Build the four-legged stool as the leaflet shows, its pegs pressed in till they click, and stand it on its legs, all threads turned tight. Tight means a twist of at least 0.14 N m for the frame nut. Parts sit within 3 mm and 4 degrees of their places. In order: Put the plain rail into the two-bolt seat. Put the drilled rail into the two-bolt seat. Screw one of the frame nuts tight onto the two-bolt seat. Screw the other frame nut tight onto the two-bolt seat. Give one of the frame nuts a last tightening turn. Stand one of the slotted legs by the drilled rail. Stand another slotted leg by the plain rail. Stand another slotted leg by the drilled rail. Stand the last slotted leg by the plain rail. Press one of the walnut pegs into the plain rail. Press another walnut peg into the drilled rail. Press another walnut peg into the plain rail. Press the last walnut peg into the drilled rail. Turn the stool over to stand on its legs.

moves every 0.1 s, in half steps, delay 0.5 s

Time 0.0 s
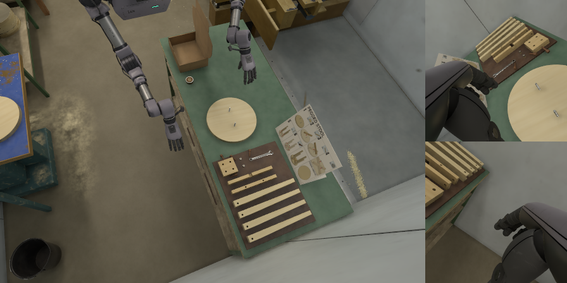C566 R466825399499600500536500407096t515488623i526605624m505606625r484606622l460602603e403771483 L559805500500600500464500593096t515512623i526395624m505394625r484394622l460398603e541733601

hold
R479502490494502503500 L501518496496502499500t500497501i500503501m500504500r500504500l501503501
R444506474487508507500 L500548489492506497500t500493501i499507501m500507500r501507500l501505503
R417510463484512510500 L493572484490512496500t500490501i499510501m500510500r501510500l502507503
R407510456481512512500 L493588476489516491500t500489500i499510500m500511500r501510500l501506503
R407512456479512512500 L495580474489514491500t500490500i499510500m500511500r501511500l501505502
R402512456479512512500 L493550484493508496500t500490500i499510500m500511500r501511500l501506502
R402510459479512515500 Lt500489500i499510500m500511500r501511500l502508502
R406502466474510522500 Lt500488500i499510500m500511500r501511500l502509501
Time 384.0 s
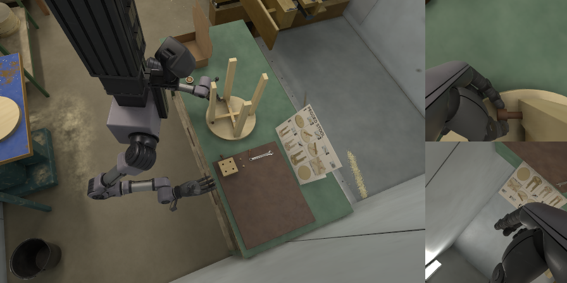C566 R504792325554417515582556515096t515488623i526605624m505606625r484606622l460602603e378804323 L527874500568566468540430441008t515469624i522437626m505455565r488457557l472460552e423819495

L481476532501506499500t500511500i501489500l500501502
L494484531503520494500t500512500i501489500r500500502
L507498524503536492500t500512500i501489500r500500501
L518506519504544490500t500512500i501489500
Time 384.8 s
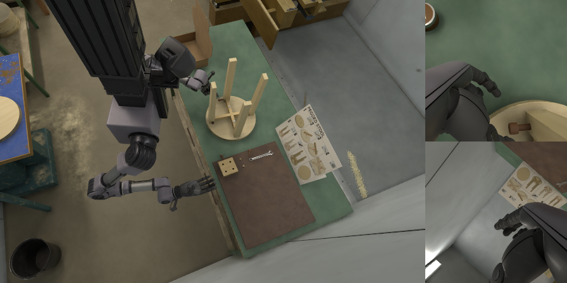C566 R504792325554417515581556515096t515488623i526605624m505606625r484606622l460602603e378804323 L521867506566565462532430436044t515494625i524412626m505456574r489460566l473462559e417803513

L518506513509544483500
L517506512510544482500
L517506512510542482500
L515506510510542479500
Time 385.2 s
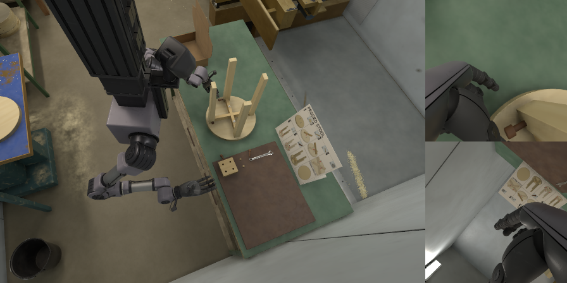C566 R504792325554417515581556515096t515488623i526605624m505606625r484606622l460602603e378804323 L525870509555561444501432427063t514506625i525400626m505456574r489460566l473462559e419798519

L513504510513542479500
L513502510514540478500
L513502510516540476500
L510502507519538476500
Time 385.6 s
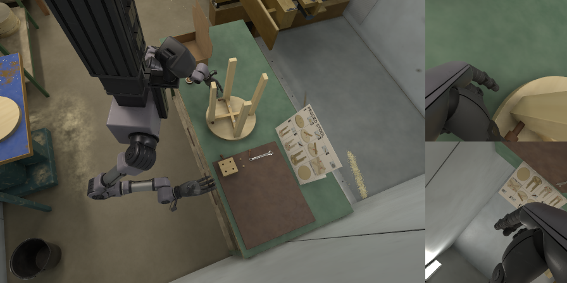C566 R504792325554417515581556515096t515488623i526605624m505606625r484606622l460602603e378804323 L528871511542559431467439428063t514507625i525401626m505456574r489460566l473462559e423796522

L508500506519536476500
L508498506519536476500
L508498506519536476500
L507500502519534476500
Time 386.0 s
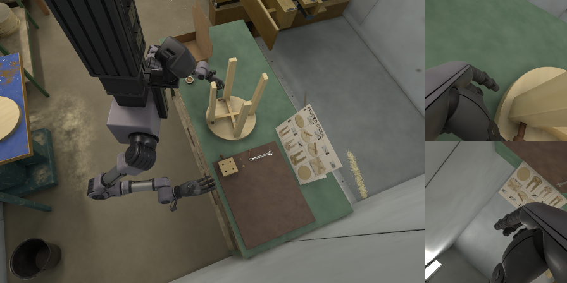C566 R504792325554417515582556515096t515488623i526605624m505606625r484606622l460602603e378804323 L531872513529560425436454438063t515506625i525401626m505456574r489460566l473462559e427795523

L507500496517530478500
L507504487510520485500
L507508476504508493500
L508510468
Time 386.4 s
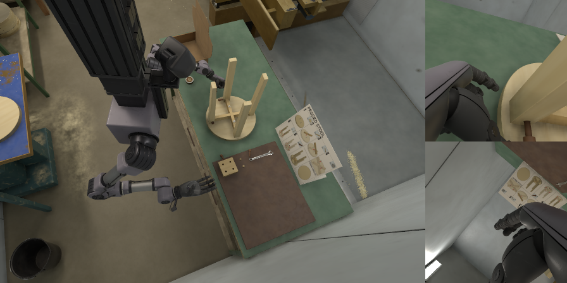C566 R504792325554417515582556515096t515488623i526605624m505606625r484606622l460602603e378804323 L533872514520566428414476454063t515506625i525401626m505456574r489460566l473462559e431794525

L506510466
L506510469
L508508470
L506506480
